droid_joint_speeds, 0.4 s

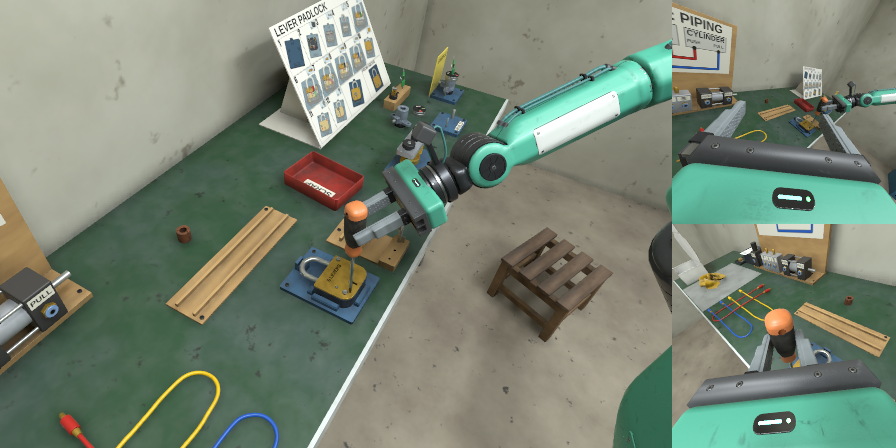R joints 49 110 -71 137 108 -3 157, 449 -376 193, 76 48 -43, 53 -85 -2, 33. L joints 26 16 -7 133 -109 69 -5, 506 69 316, 42 -91 -7, -89 -43 15, 110. Torso joints 589. Base. Camera 410 115 675, 10 -71 -70, -97 -21 7

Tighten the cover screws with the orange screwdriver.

[0.43, -0.03, -0.28, -0.01, 0.16, -0.20, -0.18, 1.00, 0.00, 0.00, 0.01, 0.00, 0.01, 0.00, 0.00, 0.00, 0.000, 0.000, 0.000, 0.000]
